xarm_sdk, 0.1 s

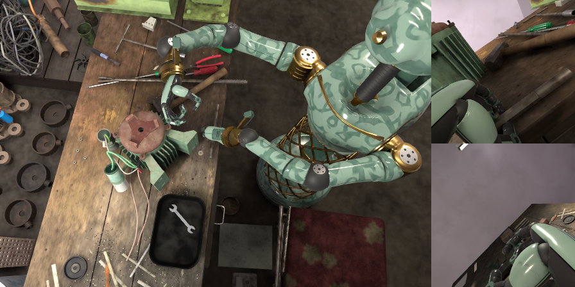R 453 -204 323, -17 98 0, 98 17 -10, 17, tips 14 19 91, 15 60 92, 6 37 62. L 369 -236 -2, -13 -23 -96, -70 71 -8, 7, tips 15 -24 90, 15 -50 92, 5 -37 61. Camera 594 68 1023, -19 -25 -95, -79 61 0
right.set_servo_cartesian([453.5, -204.4, 323.4, -90.8, -84.3, 10.9])
right.set_gripper_position(174)
right.move_thumb(14.2, 19.1, 90.8)
right.move_index(14.5, 59.6, 92.0)
right.move_middle(5.6, 36.7, 61.9)
left.set_servo_cartesian([369.3, -235.7, -1.8, -175.5, -14.9, -136.3])
left.set_gripper_position(76)
left.move_thumb(15.1, -23.9, 89.8)
left.move_index(15.3, -50.4, 91.7)
left.move_middle(5.4, -36.9, 61.3)

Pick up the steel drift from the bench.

right.set_servo_cartesian([453.6, -204.3, 323.4, -91.0, -84.3, 11.0])
right.set_gripper_position(175)
right.move_thumb(14.2, 18.9, 90.8)
right.move_middle(5.6, 36.7, 62.0)
left.set_servo_cartesian([369.2, -235.7, -4.6, -175.5, -15.0, -136.3])
left.set_gripper_position(28)
left.move_thumb(14.2, -24.9, 90.0)
left.move_index(15.9, -46.9, 91.7)
left.move_middle(4.7, -37.0, 62.7)
